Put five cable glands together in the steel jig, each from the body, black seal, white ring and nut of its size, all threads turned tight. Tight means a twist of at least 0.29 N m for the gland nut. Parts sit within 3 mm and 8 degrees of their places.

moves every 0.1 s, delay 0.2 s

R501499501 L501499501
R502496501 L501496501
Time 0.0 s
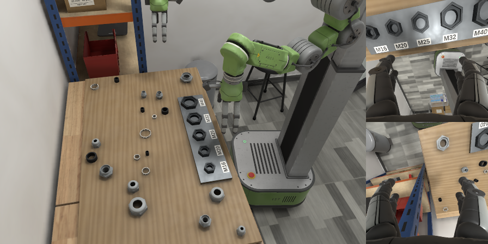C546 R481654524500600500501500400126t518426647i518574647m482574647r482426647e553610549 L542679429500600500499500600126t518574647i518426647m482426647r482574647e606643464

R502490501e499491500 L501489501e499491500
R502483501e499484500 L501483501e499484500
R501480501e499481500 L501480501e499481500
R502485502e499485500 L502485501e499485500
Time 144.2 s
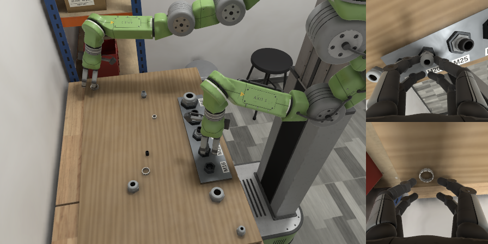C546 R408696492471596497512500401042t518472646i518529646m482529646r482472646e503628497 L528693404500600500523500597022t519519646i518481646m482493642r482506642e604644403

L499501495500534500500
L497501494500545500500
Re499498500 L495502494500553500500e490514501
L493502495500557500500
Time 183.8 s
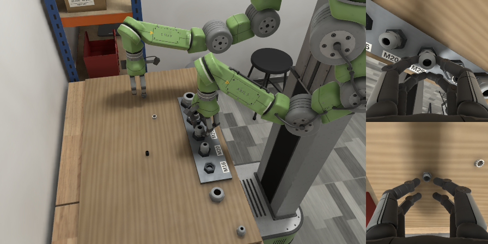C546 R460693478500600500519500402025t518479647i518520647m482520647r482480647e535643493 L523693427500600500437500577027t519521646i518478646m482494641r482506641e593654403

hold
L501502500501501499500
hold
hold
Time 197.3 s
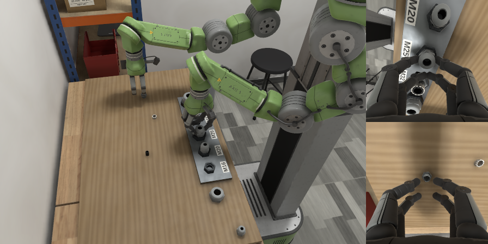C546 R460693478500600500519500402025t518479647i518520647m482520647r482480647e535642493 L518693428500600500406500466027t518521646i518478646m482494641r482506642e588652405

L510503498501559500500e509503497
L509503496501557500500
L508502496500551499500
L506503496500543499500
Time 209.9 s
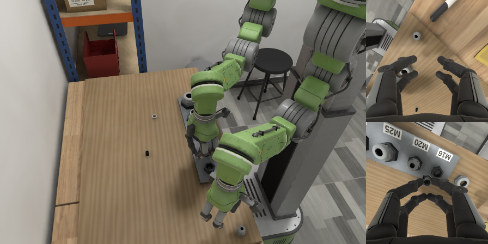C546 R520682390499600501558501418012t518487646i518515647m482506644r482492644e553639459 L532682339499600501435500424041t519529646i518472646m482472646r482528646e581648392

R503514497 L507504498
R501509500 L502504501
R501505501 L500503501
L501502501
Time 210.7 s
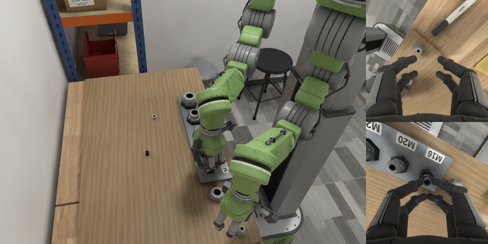C546 R523690385500600500559500420012t518487646i518515647m482506644r482492644e554642455 L538684335499600501435500424041t519529646i518472646m482472646r482528646e583649392

hold
R500499501
R500499502
L500499502
R501499502
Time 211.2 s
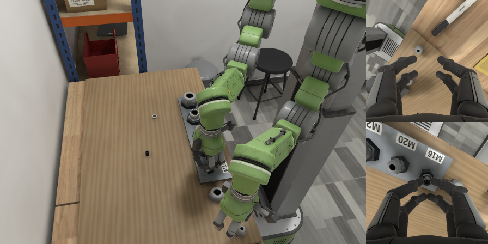C546 R523690385500600500559500420012t519486647i518515646m482506644r482492644e554642455 L538684335499600501435500424041t519529646i518472646m482472646r482528646e583649392

hold
hold
R501500501500502500500
R501502502500504500500
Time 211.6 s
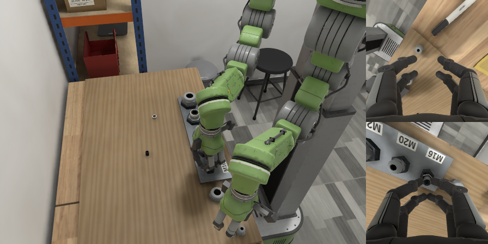C546 R523689386500600500559500420012t519486647i518515646m482506644r482492644e554642455 L538684336499600501435500424041t519529646i518472646m482472646r482528646e583649392

R500504502500505500500
R500505502500505500500
R500506501500504500500
R501507502
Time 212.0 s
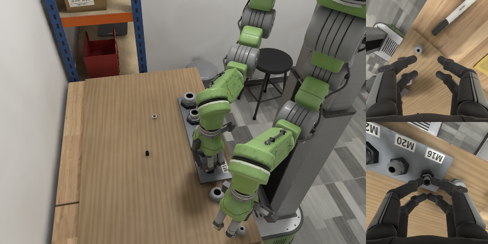C546 R523691386500600500555500416012t519486647i518515646m482506644r482492644e554643455 L538684336499600501435500424041t519529646i518472646m482472646r482528646e583649392

R501506501
R501506501
R501505501t499506498i501490497
R501503502i501491497
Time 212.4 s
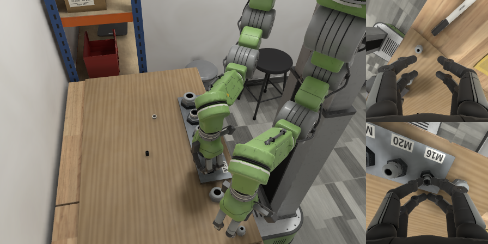C546 R523694386500600500553500415012t519486647i518515646m482506644r482492644e554644455 L538684336499600501435500424041t519529646i518472646m482472646r482528646e583649392

Ri501491497
R501501501i502491497
Ri502491497
Ri502491497
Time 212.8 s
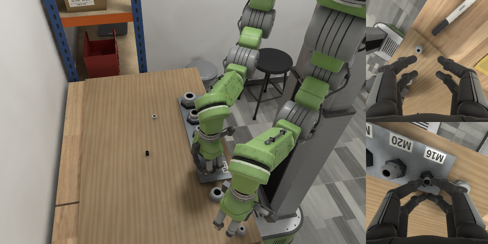C546 R523695386500600500553500415012t518486647i518514646m482506644r482492644e554644456 L538684336499600501435500424041t519529646i518472646m482472646r482528646e583649392

Rt500507498i502491497
Ri502491497
Rt500505499i501493498
Rt500502499i500498499m500499500r500501500
R501500501t500499500i500501500m500501500r500499500
Rt500498500i500501500m500502500r500498500
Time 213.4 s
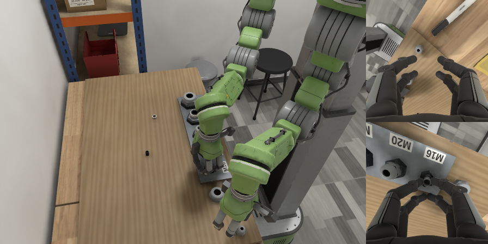C546 R523695386500600501553500415012t518486647i518515646m482506644r482492644e554644455 L538684336499600501435500424041t519529646i518472646m482472646r482528646e583649392

Rt500498500i500502500m500502500r500498500
R501499502t500497500i500503500m500503500r500497500
R500498502t500495500i500505500m500504500r500496500
R500496501 L501499501
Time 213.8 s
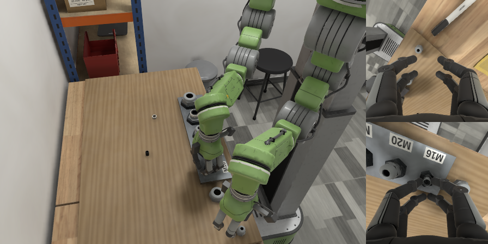C546 R523695386500600501553500415015t518485647i518516646m482508644r482491644e554644455 L538684336499600501435500424041t519529646i518472646m482472646r482528646e583649392

R501492501t500498500i500501500m500505501r500496501
R501485501m500506502r500495502
R501479501t500501500m500506502r500495502
R501479501
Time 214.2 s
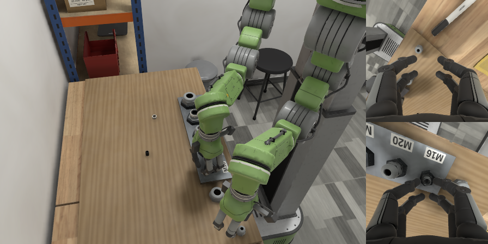C546 R523693386500600500553500415024t518480647i518520646m482512644r482487644e554644455 L538684336499600501435500424041t519529646i518472646m482472646r482528646e583649392

R501483501m500503501r500497501
R500489501
hold
hold
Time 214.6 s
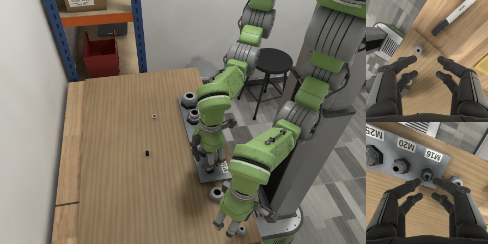C546 R523686386500600500553500415022t518481647i518519646m482518646r482482646e553641455 L538684336499600501435500424041t519529646i518472646m482472646r482528646e583649392

hold
B496499500
B486496500
B472491500
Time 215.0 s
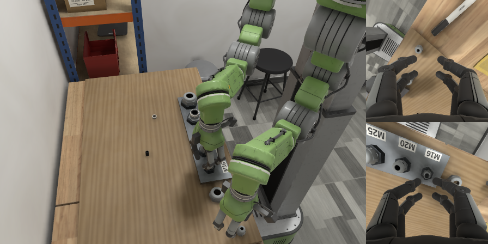C546 R523684386500600500553500415022t518481647i518519646m482518647r482481646e553640454 L538684336499600501435500424041t519529646i518472646m482472646r482528646e583649392

R505497503500500501500 B458487500
B447484500
B442483500
B443483500
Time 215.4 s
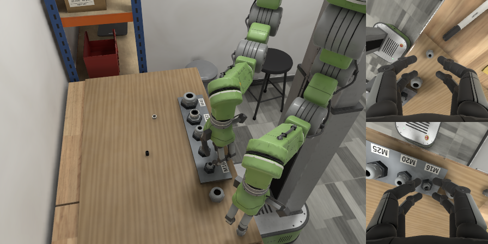C546 R534685392500600501553501415022t518481647i518519646m482518647r482481646e563640460 L549685341500600501435501424041t519529646i518472646m482472646r482528646e593649397

B449485500
B459488500
B473492500
B488496500
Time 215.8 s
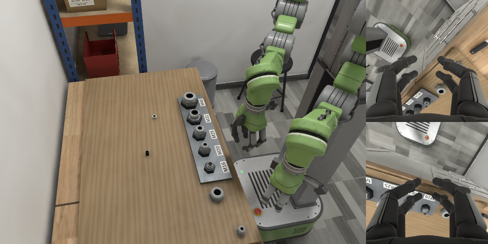C546 R557684404499600500553501415022t518481647i518519646m482518647r482481646e584640471 L572683354499600500435499424041t519529646i518472646m482472646r482528646e614649408

hold
R497502500
hold
hold
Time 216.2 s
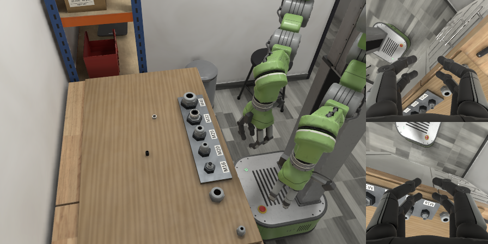C546 R561684406499600501553501415022t518481647i518519646m482518647r482481646e591640474 L576684355499600500435500424041t519529646i518472646m482472646r482528646e621649411

hold
hold
hold
hold
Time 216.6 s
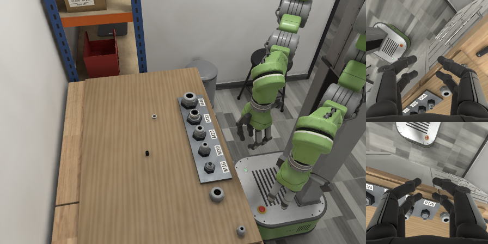C546 R561685406500600501553501415022t518481647i518519646m482518647r482481646e591640474 L575684355499600501435500424041t519529646i518472646m482472646r482528646e621649412

hold
R499500502t500498500i500502500m500503500r500498500 L498500502t500496500i500504500m500505500r500495500
R497499505 L496499504500499500500t500490500i500510500
R489498511m500502500r500498500e499501501 L487499509500496501500i500506500e497494500
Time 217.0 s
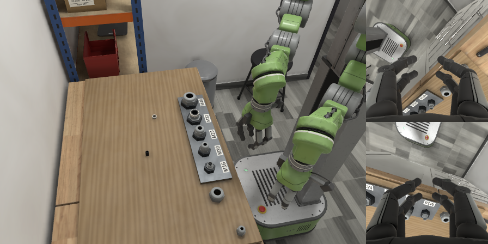C546 R560685406500600501553501415022t518481647i518519646m482519647r482481646e591640474 L575684355500600501435500424041t519528646i518472646m482472646r482528646e621649411

R479498517 L476500514501494502500t500496500i500504500m500505500r500495500
R466498526 L462501520501491502500t500498500i500503500m500504500r500495500
R457499533 L451502524502488502500t500501500i500500501m500501500r500498500
R451498537 L445501527502487503500t500496499i500505499m500504499r500496499
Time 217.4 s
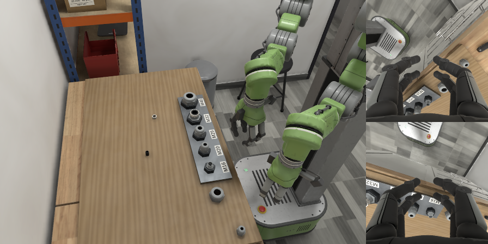C546 R554684410500600501553501415026t518479647i518521646m482521647r482479647e589640476 L568685359498600502440500420025t519520646i518479646m482478646r482522646e619647412

R449498538 L443501528502487504500t500499500i500502500m500502500r500498500
R449497538 L443501528501486504500t500498500i500504499m500503499r500496499
R450497538 L443501528501486504500t500496499i500508498m500508498r500492498
R450497539 L443502529501486504500t500501501i500499501m500500501r500500501
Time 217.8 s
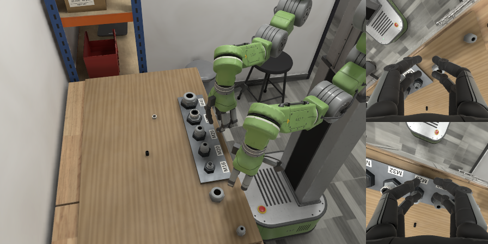C546 R533684425500600500553500415026t518479647i518521646m482521647r482479647e582640482 L544686369495600503456500410020t519518646i518482646m482481646r482518646e611646409

R449498539500500500500 L444502529501486505500t500502501
R449497538 L443501529501486505500i500496501
R449497538 L443501529501486505500i500498500r500502500
R451497537 L443501529501486505500
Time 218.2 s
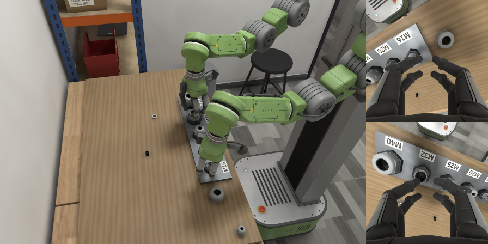C546 R511683440501600500553500415026t518479647i518521646m482521647r482479647e572637487 L520687381489599503474500403019t519518647i518483647m482483647r482517647e598643408

R456497534 L444501528501486505500
R465497528e477485508 L444501528500486505500
R475498521 L445501528500486505500
R487501512 L449501526500487504500
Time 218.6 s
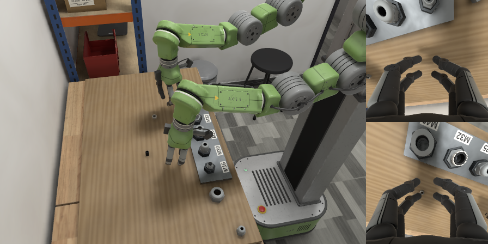C546 R491682454501600500553500415026t518479647i518521646m482521647r482479647e559632490 L496688392484599501494500400021t519519647i518482647m482482647r482518646e582639410

R496503505 L455501523500489504500
R500504501 L466503517499492504500
R501504500 L478505512500494503500
L490510506
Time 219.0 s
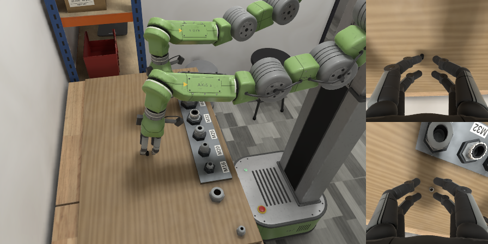C546 R485683458501600500553500415026t518479647i518521646m482521647r482479647e555629492 L475689402480598498511500401021t519519647i518481647m482482647r482518646e566630413

L497512501
L501510500
L502506500
hold
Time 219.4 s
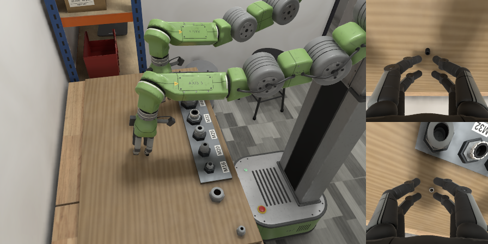C546 R485684458500600500553500415026t518479647i518521646m482521647r482479647e555630492 L470694404479598497515500401021t519519647i518481647m482482647r482518646e561626415

hold
hold
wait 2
R502499500 L502499499
Le499493499
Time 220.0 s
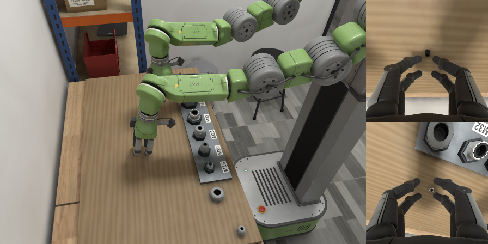C546 R485684458500600500553500415026t518479647i518521646m482521647r482479647e555630492 L470695404478598497515501401021t519519647i518481647m482482647r482518646e561627415

hold
R502499501
L502498501
hold
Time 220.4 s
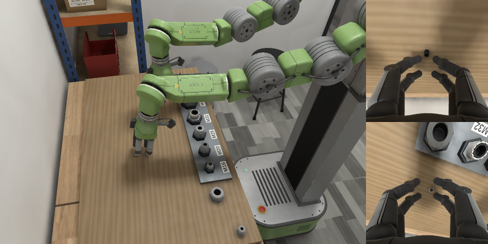C546 R486684458500600500553500415026t518479647i518521646m482521647r482479647e555630492 L470695403478598497515501401021t519519647i518481647m482482647r482518646e561626415

R499500499499501501500 L502500501
R496502496499503502500 L503503501499499500500
R489505490498506504500 L503505501
R482509484496510507500 L503507502
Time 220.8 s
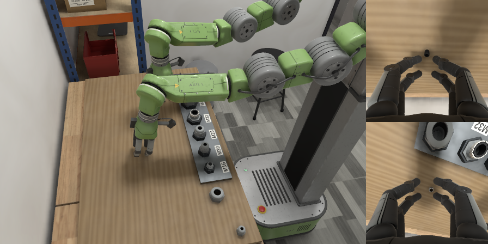C546 R485684458500600500552500414026t518479647i518521646m482521647r482479647e555630492 L470695404478598497515500401021t519519647i518481647m482482647r482518646e561627415

R478514480495512508500 L502506501500500501500
R479519480496512508500 L502505501t500497500i500503500m500503500r500498500
R485520486497509507500 Lt500494500i500505500m500506500r500495500
R493519493498505505500 L501500501
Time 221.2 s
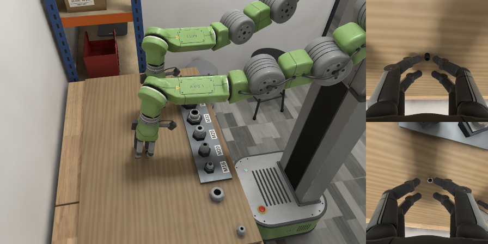C546 R477689451491600496539500408026t518479647i518521646m482521647r482479647e552631490 L471698404478597496516500401021t519518647i518482647m482482647r482518646e562628415

R498513498 L502499501t500494500i500505500m500506500r500495500
R501507500 L502499501t500499500i500501500m500502500r500499500
Lt500495498i500506498m500507497r500494498
R502500501 Lt500493496i500511495m500511495r500490496
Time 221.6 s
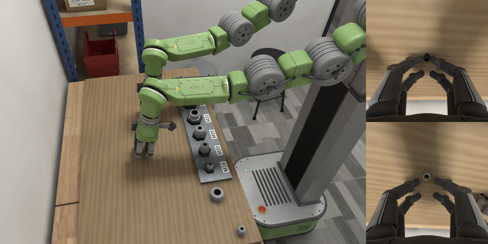C546 R473696448486599495533500406026t518479647i518521646m482521647r482479647e551632488 L471699404478597496516500401010t519512647i518486647m482488647r482513646e562628415

Lt500491496i500514494m500512494r500488495
hold
L502496500t500492497m500507497
L502491500
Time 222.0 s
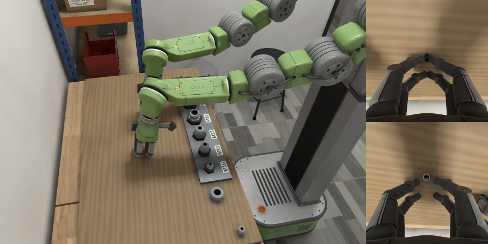C546 R474697448485599494533500406026t518479647i518521646m482521647r482479647e551632488 L471699404478597496516500401006t519510646i518488646m482495644r482507644e562628415

L503481500i500511496
L505474500500499500500
L514474497500496500500
L523478493500493500500
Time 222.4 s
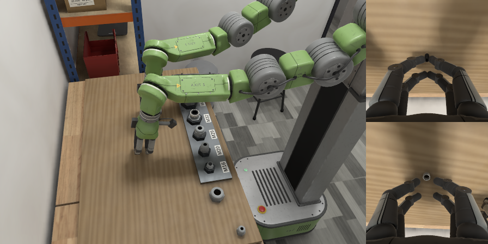C546 R474697448485599494533500406026t518479647i518521646m482521647r482479647e551632488 L471694404477597496516500401005t519510646i518489646m482495644r482507644e562628415

L537486488500489500500
L548493483500485499500
L557497480500483499500
L559497479500481499500
